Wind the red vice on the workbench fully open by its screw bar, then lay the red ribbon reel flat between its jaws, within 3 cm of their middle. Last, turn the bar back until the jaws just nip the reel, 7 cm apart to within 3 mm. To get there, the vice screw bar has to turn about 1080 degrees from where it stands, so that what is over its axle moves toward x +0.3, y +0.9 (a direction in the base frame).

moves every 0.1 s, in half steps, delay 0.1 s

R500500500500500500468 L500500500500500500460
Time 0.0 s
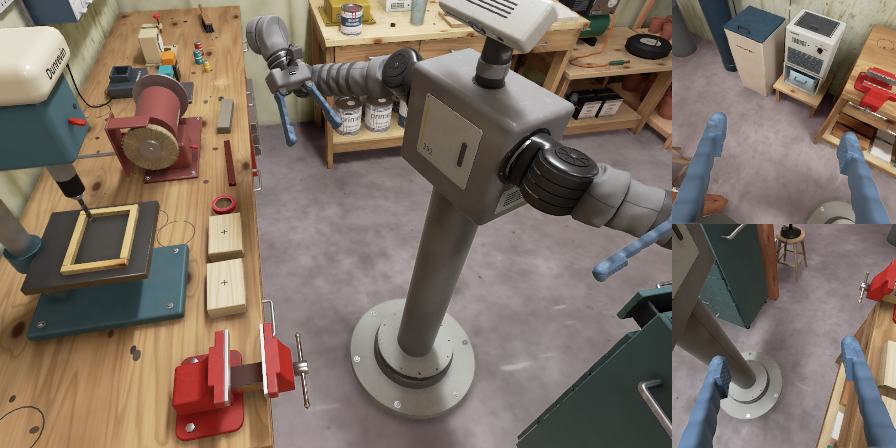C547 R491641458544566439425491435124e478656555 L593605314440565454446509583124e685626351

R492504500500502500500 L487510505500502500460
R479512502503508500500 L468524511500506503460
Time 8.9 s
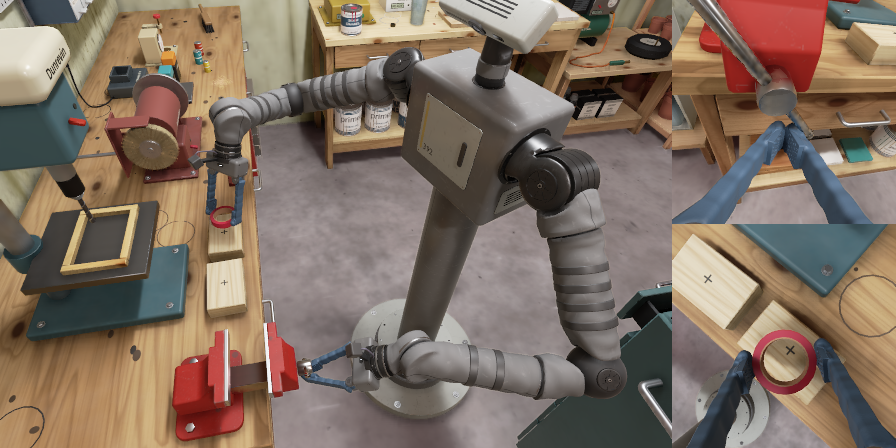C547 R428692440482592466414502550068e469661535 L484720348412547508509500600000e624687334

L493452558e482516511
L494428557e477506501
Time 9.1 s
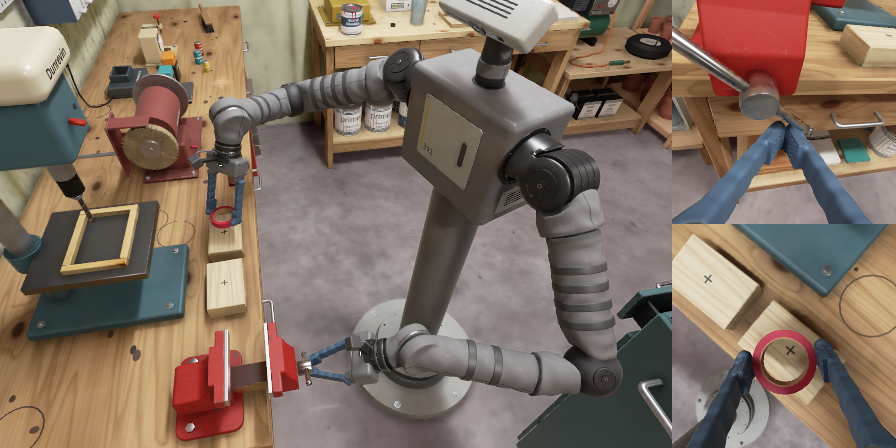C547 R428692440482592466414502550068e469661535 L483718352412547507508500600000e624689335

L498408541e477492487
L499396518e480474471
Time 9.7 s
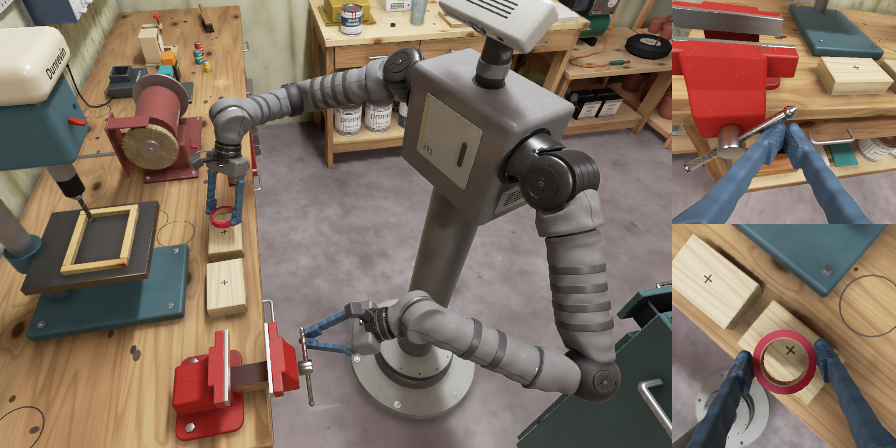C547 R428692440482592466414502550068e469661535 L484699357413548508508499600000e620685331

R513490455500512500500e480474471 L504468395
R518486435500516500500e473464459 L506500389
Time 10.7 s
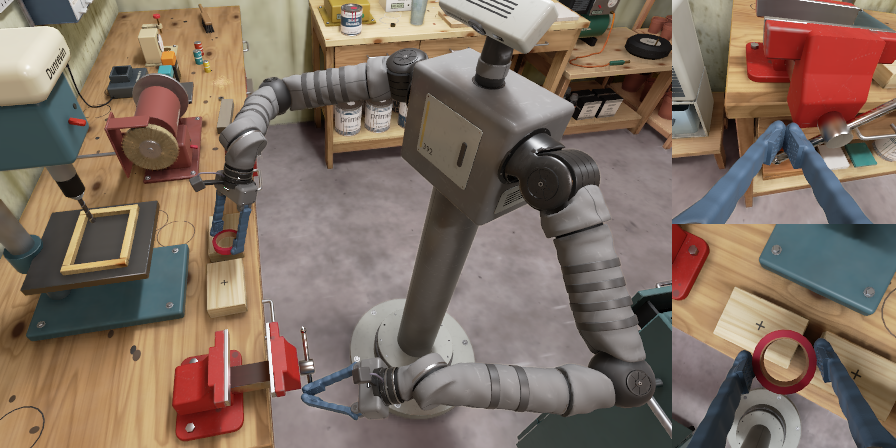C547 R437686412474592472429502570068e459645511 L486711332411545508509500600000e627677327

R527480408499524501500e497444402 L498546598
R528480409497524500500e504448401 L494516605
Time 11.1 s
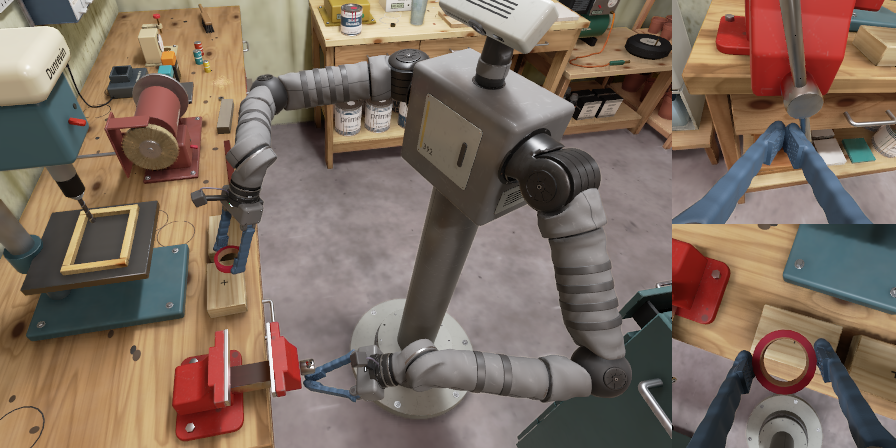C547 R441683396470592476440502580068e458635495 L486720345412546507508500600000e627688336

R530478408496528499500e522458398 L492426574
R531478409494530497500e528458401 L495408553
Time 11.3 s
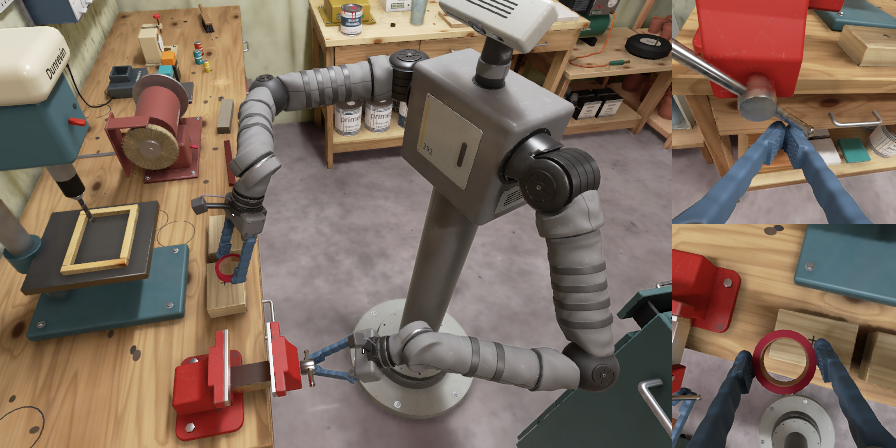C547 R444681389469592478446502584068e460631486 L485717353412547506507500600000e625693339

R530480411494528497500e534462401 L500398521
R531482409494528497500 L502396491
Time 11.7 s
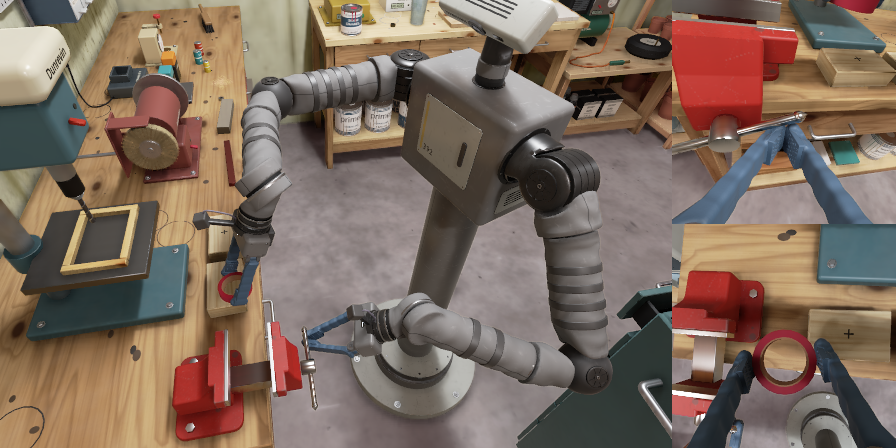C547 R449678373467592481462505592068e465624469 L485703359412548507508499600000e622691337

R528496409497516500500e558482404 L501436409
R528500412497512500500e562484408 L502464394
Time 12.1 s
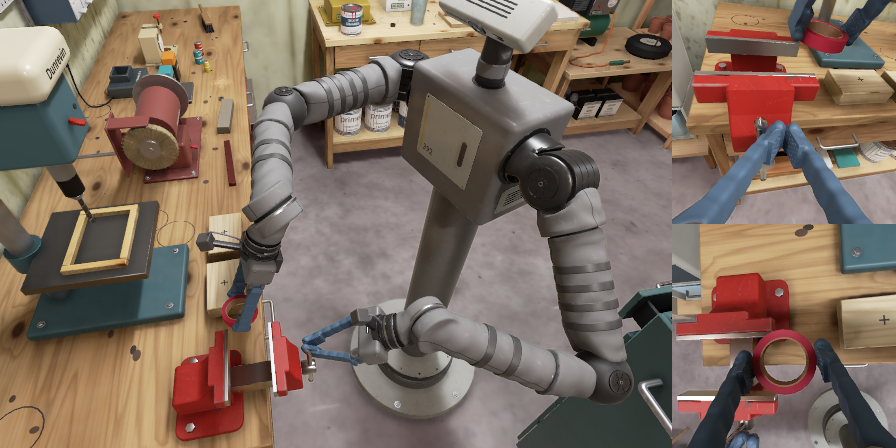C547 R454677358466592483472507596068e475621453 L486692347412547508509499600000e623681328

R520502434499508499500 L507538415
R519502444500506500500 L509548440
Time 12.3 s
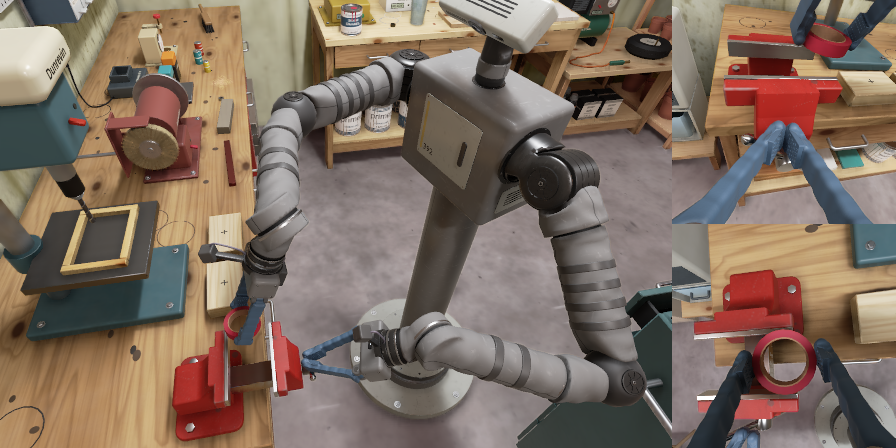C547 R456677352465592484475508596068e480621446 L486693339412547509509499600000e625678327

R516502453499506501500 L508544456
R512502460 L506538473
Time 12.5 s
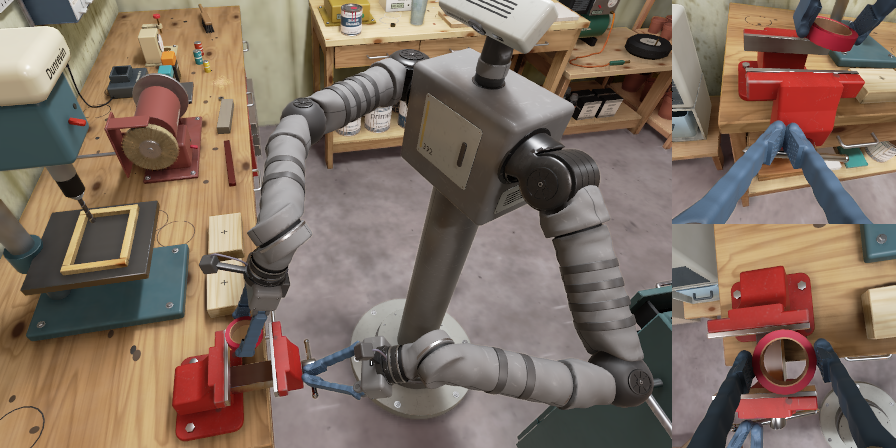C547 R457677347466593484477508597068e486621440 L487696334412546509509499600000e627677326

R507502471499504501500 L504528484
R504500484
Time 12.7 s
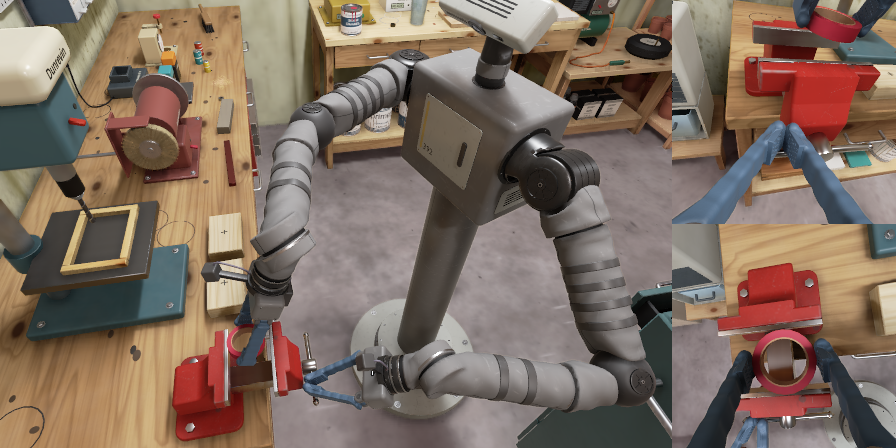C547 R459677343465592485478508597068e490621436 L487699332412546508509499600000e628677327

L503516494
R500500497
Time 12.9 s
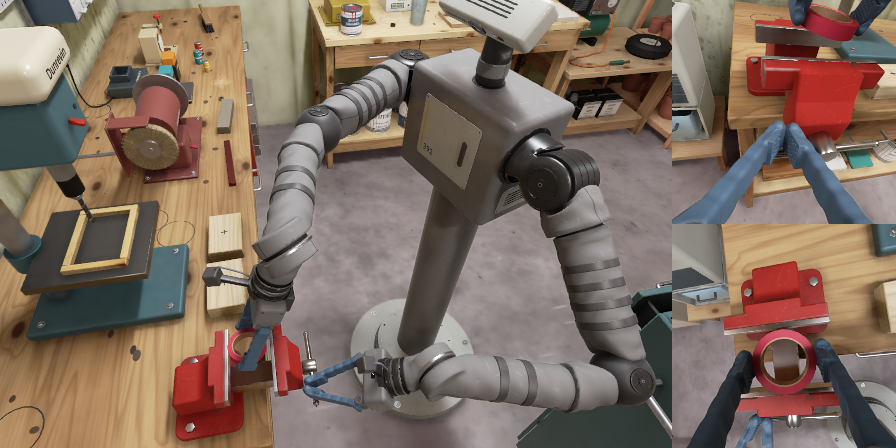C547 R459678341465592485479508597068e493621434 L487699331411546508509500600000e628677327

hold
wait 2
R501516499 L511508497
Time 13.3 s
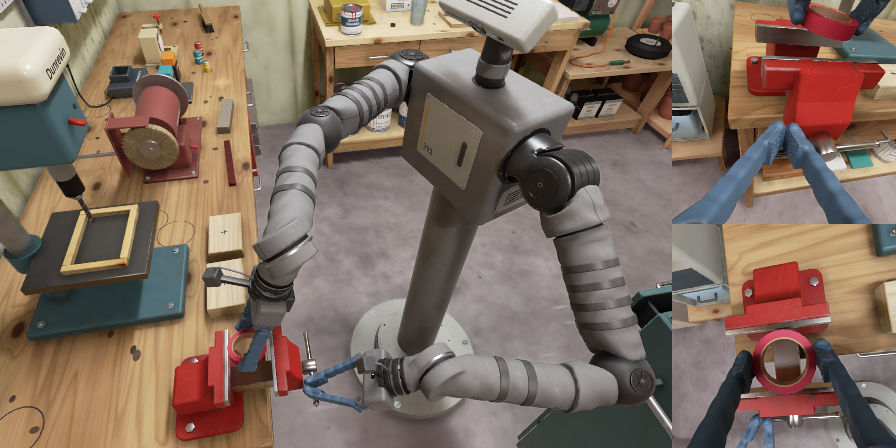C547 R459677341465592485479508597068e493621434 L487699331411546508509500600000e628677327

R501530496 L517502502
R503546497 L517492508
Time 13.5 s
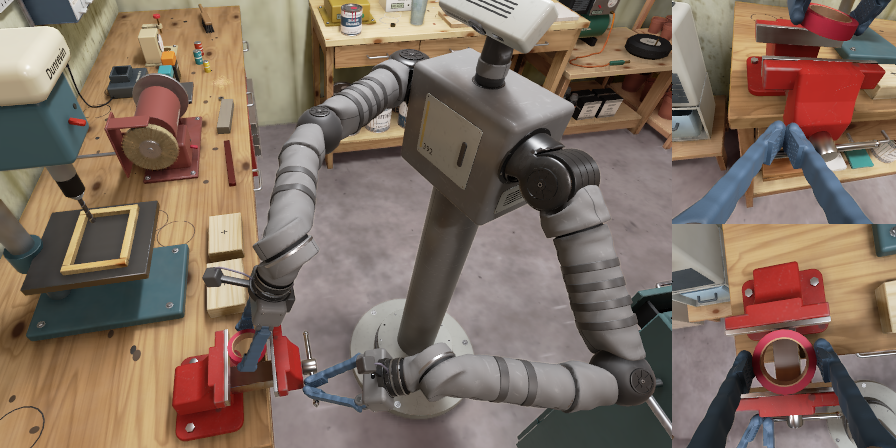C547 R459678341465592485479508597068e493622434 L487699331411546508509500600000e628677327

R501552499 L511482515
R500556500 L500470521
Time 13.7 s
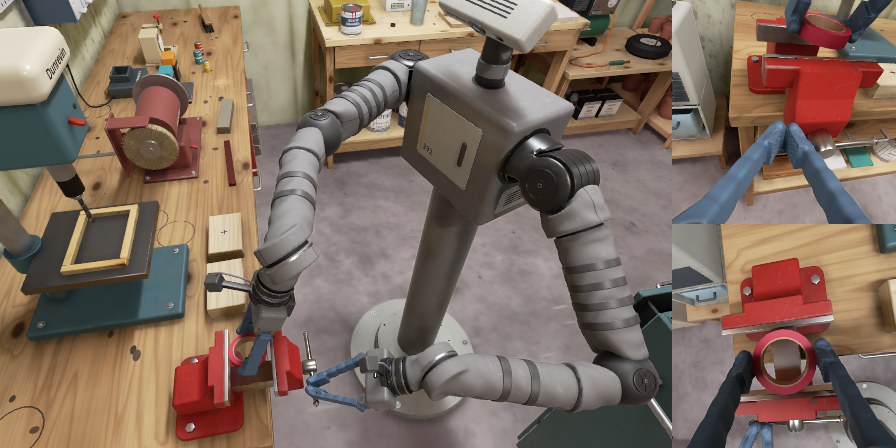C547 R459681341465592485479508597068e493623433 L489699332412546508509500600000e629676327

R497558500 L491464527
R500556500 L489466536
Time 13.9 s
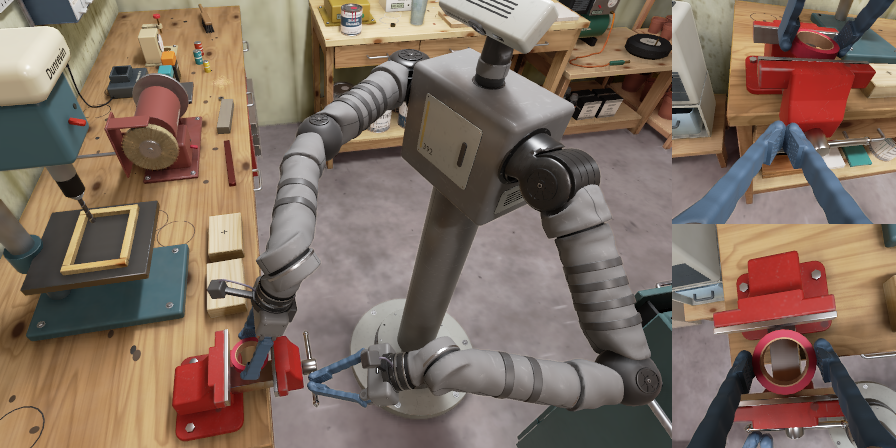C547 R459686341465592485479508597068e493626434 L489697333412547508509500600000e629676326

R500552500 L488472540
R500544500 L485478543
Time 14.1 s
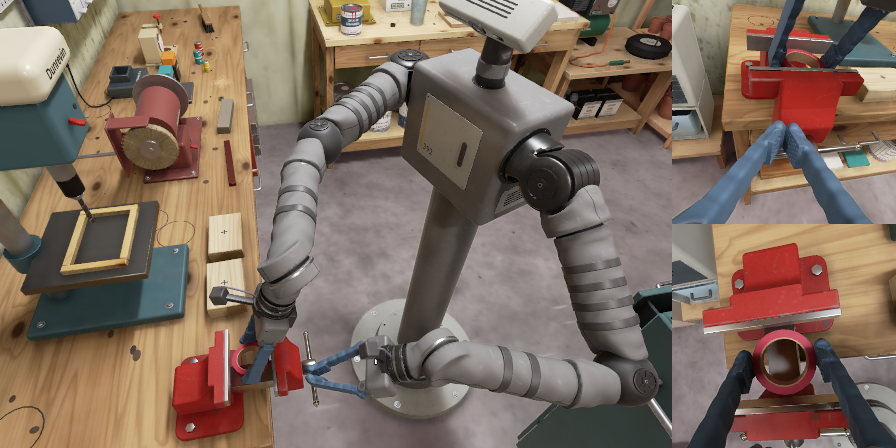C547 R459691341465592485479508597068e493629433 L488694336412547508509500600000e628676326

R500534500 L485484546
R500522500 L485492549
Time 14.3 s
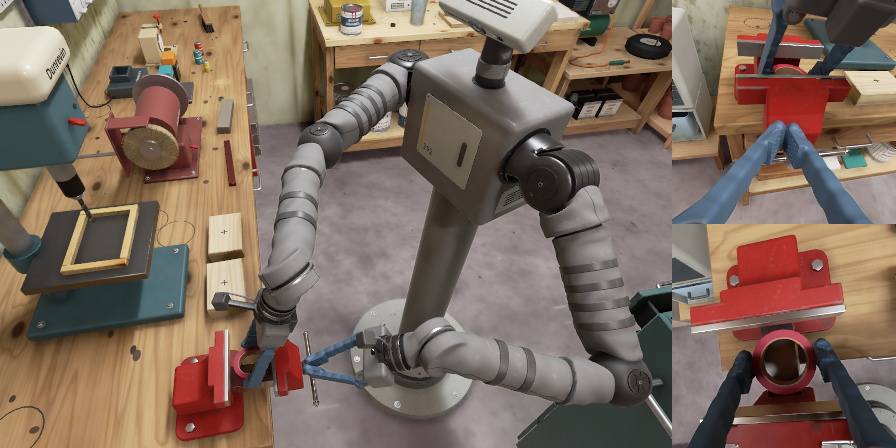C547 R459695341465592485479508597068e493631433 L487692339412547508509500600000e626678327

L485500552
R500502500 L487508550
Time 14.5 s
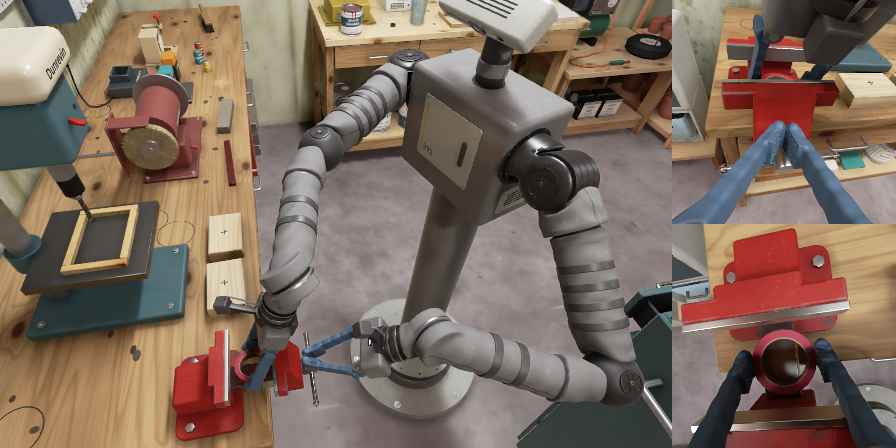C547 R459697341465592485479508597068e494633433 L486691343412547508509500600000e624680327

L488514546
L491518540
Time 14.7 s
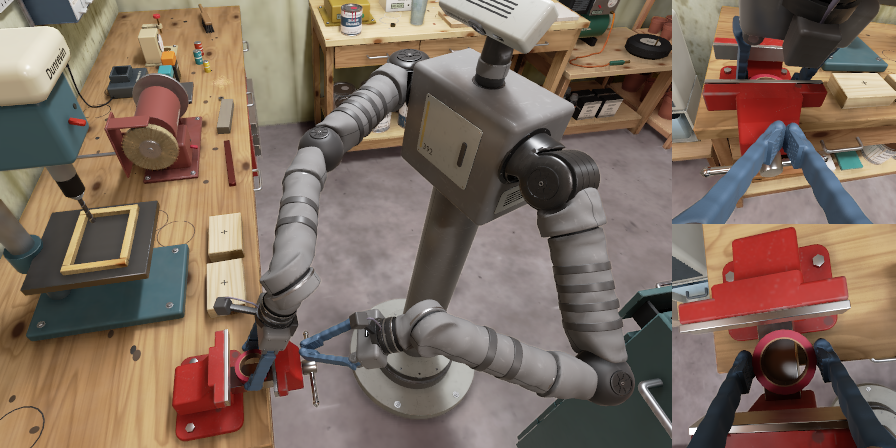C547 R459698341465592485479508597068e494633433 L484691348412547508509500600000e622682329

L493520534
L496518526
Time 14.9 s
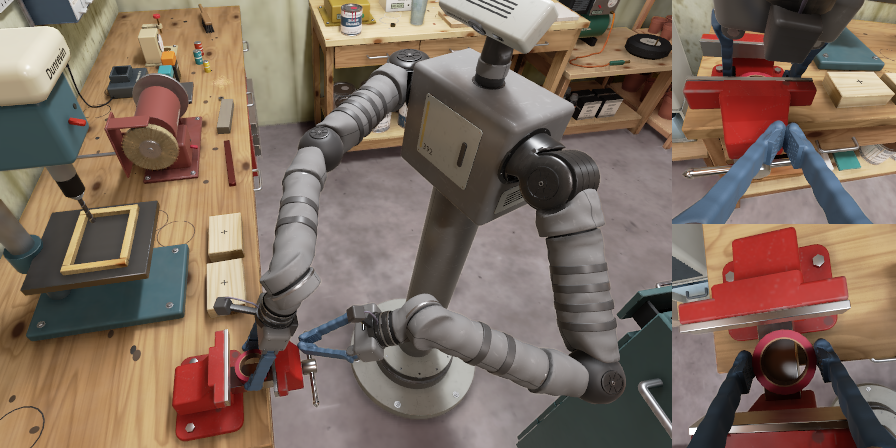C547 R459698341465592485479508597068e494633433 L484693351412547508509500600000e620685331

R500500500500500500518 L497516519
hold
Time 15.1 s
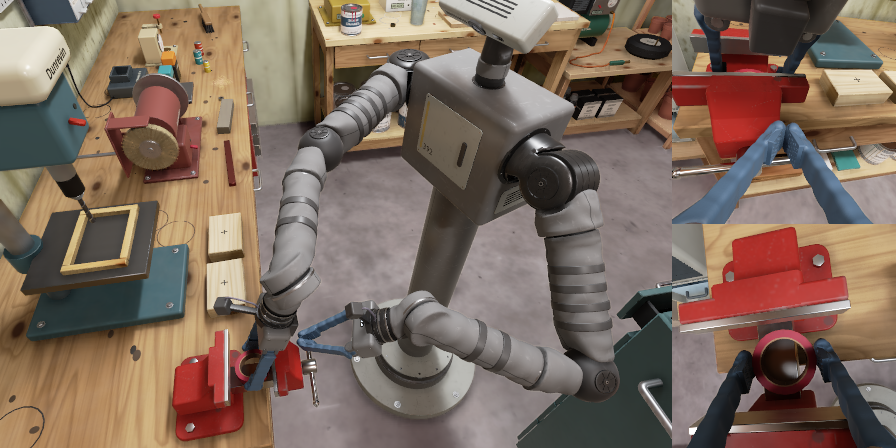C547 R459698341465592485479508597068e494633433 L483694354412547508509500600000e619686332

hold
hold
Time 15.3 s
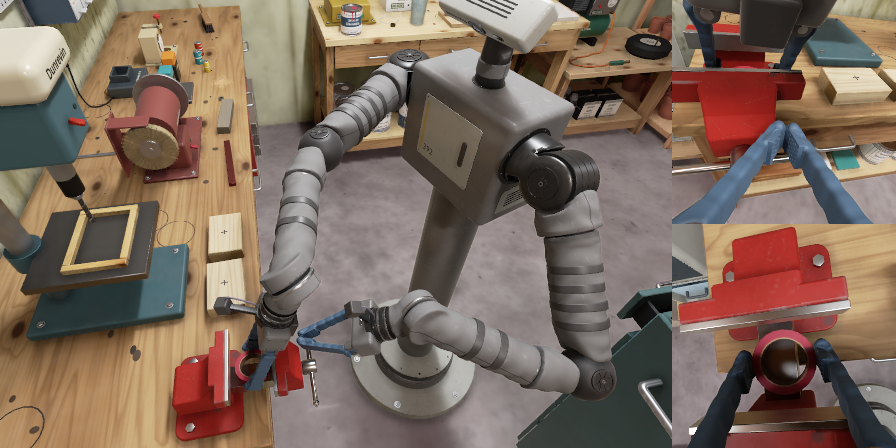C547 R459698341465592485479508597068e494633433 L483695355412547508509500600000e619687333

hold
hold
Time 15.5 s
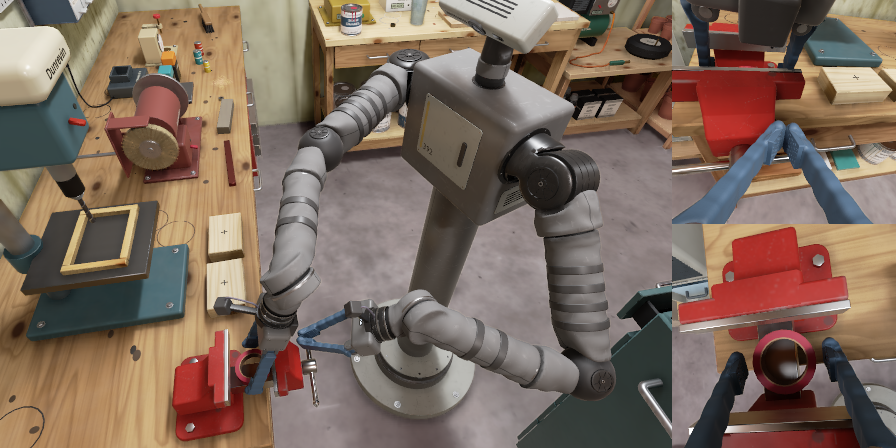C547 R459698341465592485479508597086e494633433 L483695355412547508509500600000e619687333

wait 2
R506484503 L499510510
R510464504 L499524518
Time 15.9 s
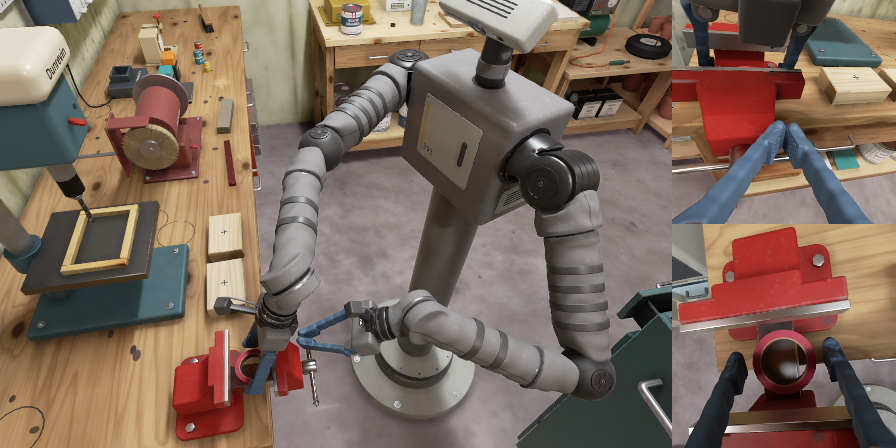C547 R459698341465592485479508597086e494633433 L483695355412547508509500600000e619687333

R512436505 L498546526
R510418504 L498562523
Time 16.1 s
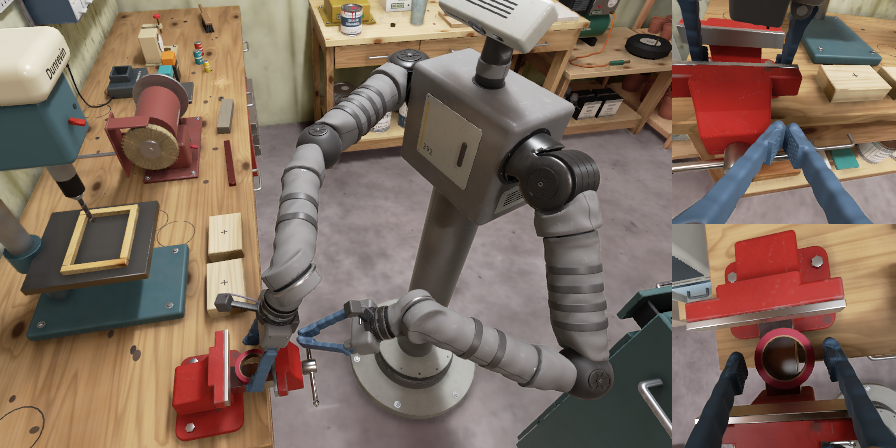C547 R460694341464592485479508597086e493631434 L483698357412547508509500600000e619688334

R506404503 L500582508
R503400506500500500538 L505600494e524520524
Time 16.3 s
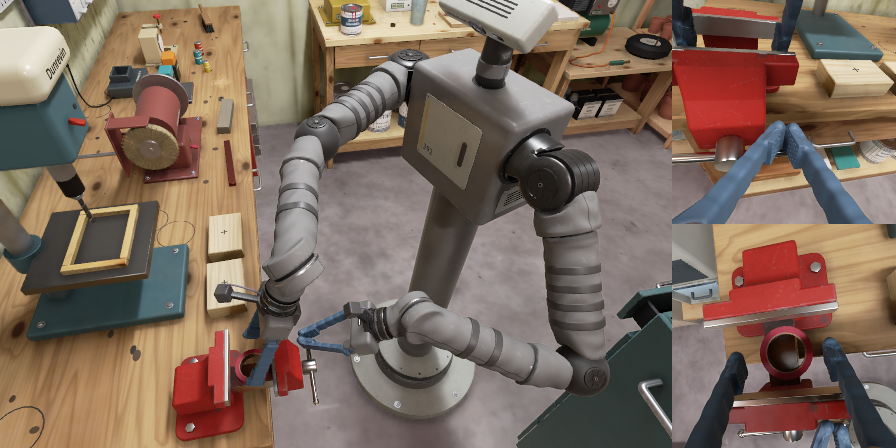C547 R461687341464592485479508597086e492628435 L482702358412546507509500600000e619691336

R508404518 L514602467
R517414532 L521592444
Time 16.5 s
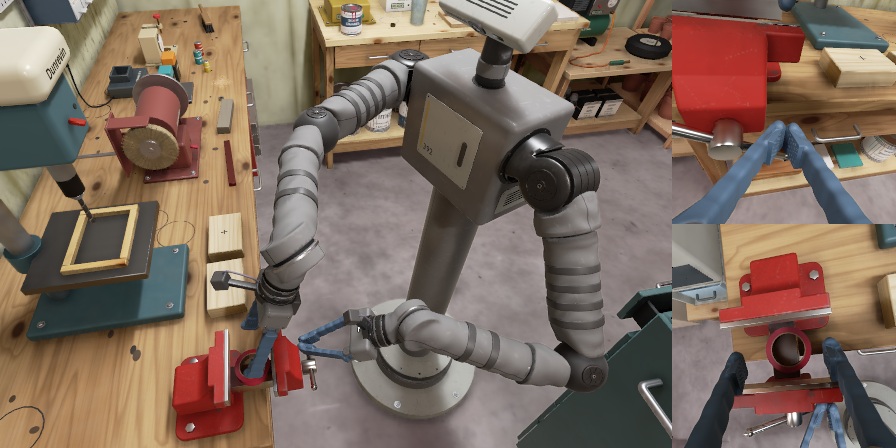C547 R461678342464592485479508597086e491622435 L483710358411546508509500600000e621693339

R522430541501500499500 L526566418
R523444543e465466538 L528540401
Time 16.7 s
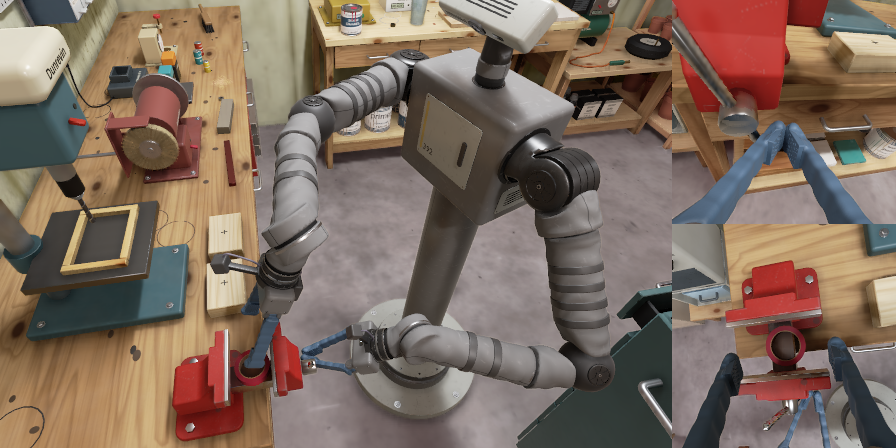C547 R463671345464592484479508597110e489618437 L484717353412546508509500600000e624693339

R520456537 L523504394
R515466528 L520476391
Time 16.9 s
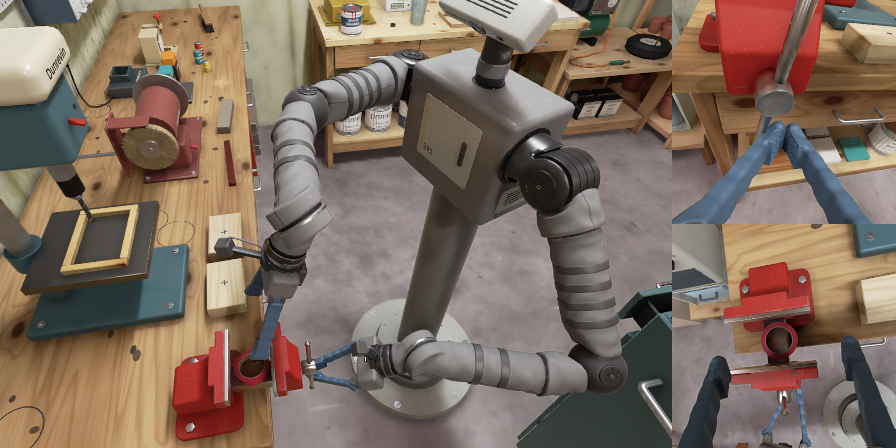C547 R465667349464592484479508597124e486614441 L487720346412546509510500600000e627689336

R509478517 L513442406
L506418425
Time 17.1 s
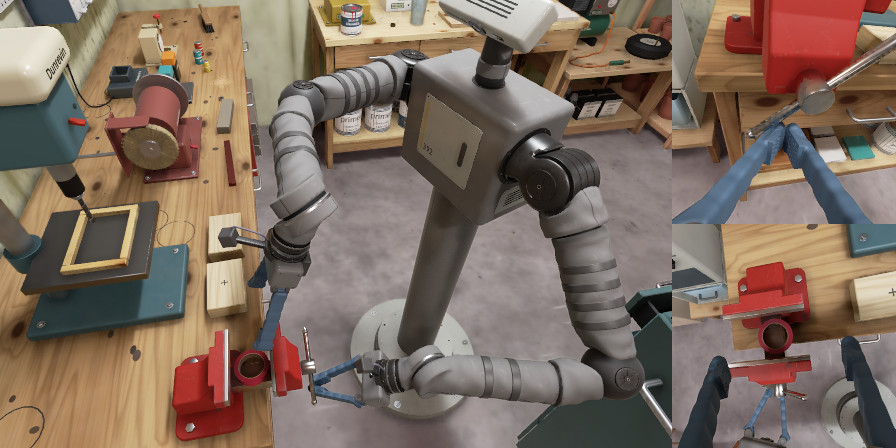C547 R466664351464592485479508597124e484612443 L489718338412547508509500600000e629683332

L499400453
L492392482e494450468
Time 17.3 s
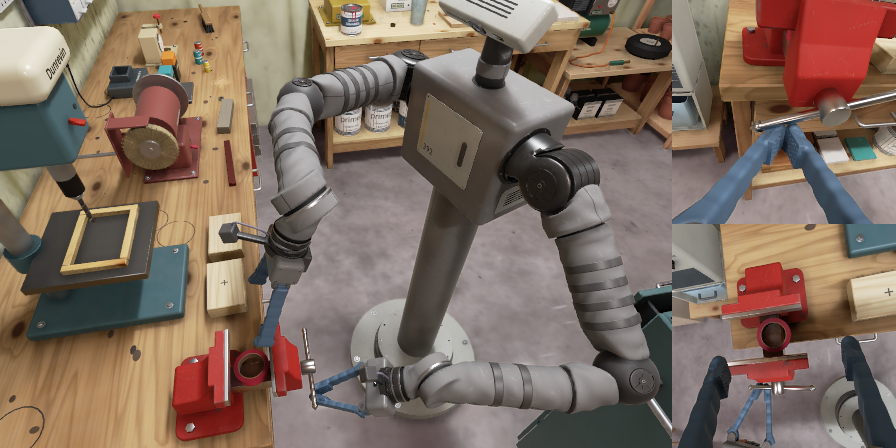C547 R466663351465592485479508597124e483611444 L490712332412547508509499600000e630677327

L487392515
R501500501 L478396542
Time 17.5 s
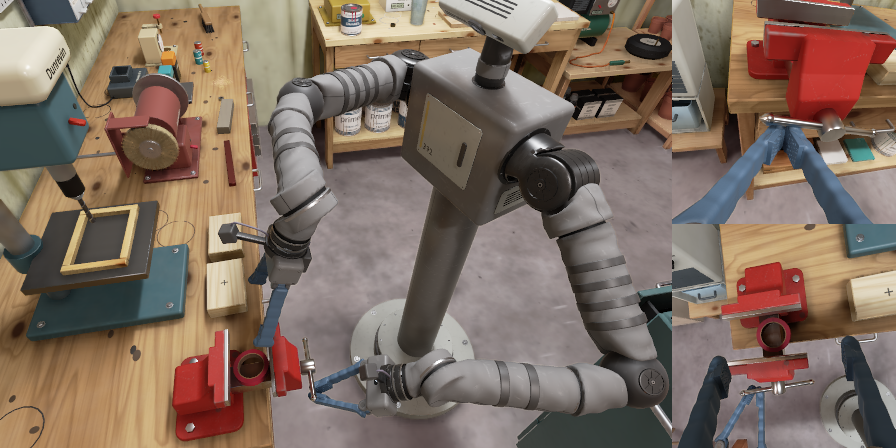C547 R466663351465592485479508597124e483611444 L489704331413548508509499600000e630673325

L472418569
L469442588
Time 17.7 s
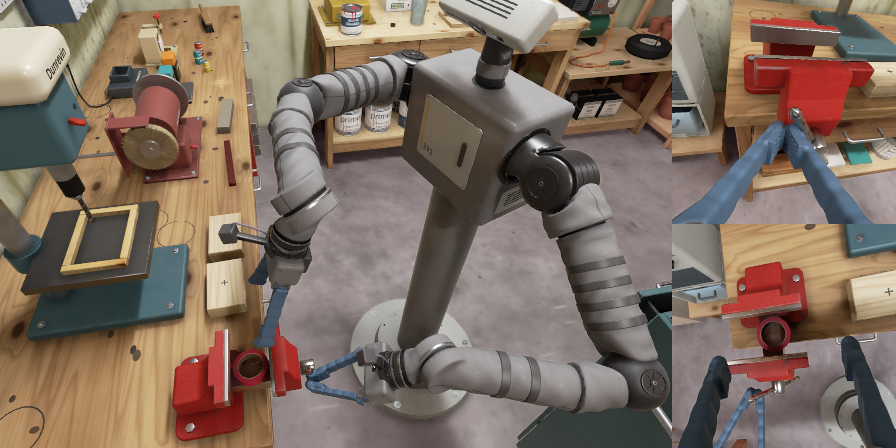C547 R467663351465592485479508597124e483611444 L488696335412548507509500600000e628671323

L468480601
R500500500 L471510603
